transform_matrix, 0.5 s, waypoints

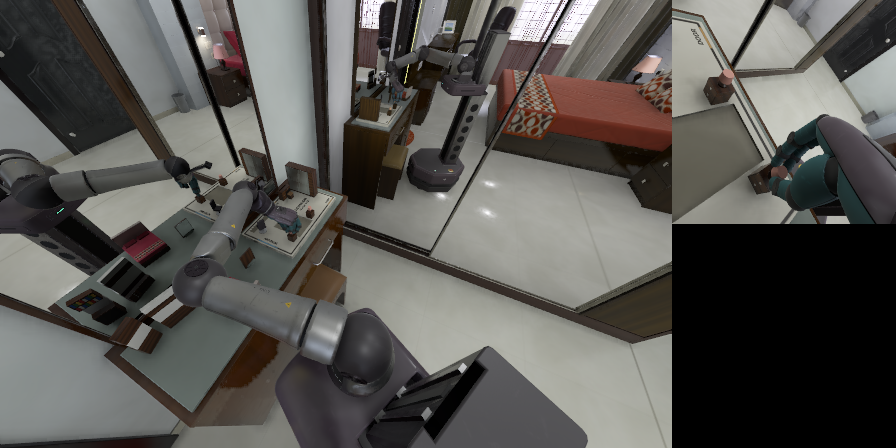R 573 -105 87, -6 1 -100, -55 -83 3, 10, tips 15 32 125, 23 56 125, 6 58 125, -10 43 56, -22 42 51. Base. Head -38 48. Camera 5 107 772, 53 -41 -75, -61 -79 0
matrix: 0.831 -0.553 -0.061 0.573 -0.554 -0.833 0.008 -0.105 -0.056 0.027 -0.998 0.087; gripper: 0.010; thumb: 0.015 0.032 0.125; index: 0.023 0.056 0.125; middle: 0.006 0.058 0.125; ring: -0.010 0.043 0.056; little: -0.022 0.042 0.051
base: 0.000 0.000 0.000
head: -0.657 0.843

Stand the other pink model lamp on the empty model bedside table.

matrix: 0.831 -0.553 -0.061 0.572 -0.553 -0.833 0.008 -0.103 -0.056 0.027 -0.998 0.088; gripper: 0.029; thumb: 0.015 0.025 0.125; index: 0.024 0.068 0.125; middle: 0.006 0.069 0.125; ring: -0.010 0.041 0.060; little: -0.021 0.039 0.056
head: -0.655 0.843
